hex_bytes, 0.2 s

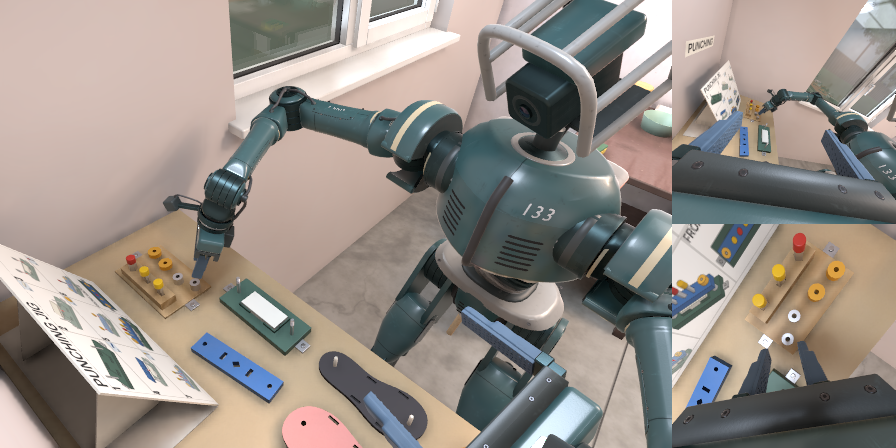R -227 696 636, -33 94 -6, -16 0 99, 38. L 114 338 208, -57 18 80, 76 -27 60, 110. Base. Camera 782, 6 66 75, 100 -9 0

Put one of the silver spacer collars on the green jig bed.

8008268F185F7EE6FAA75800800800800800800000800800800
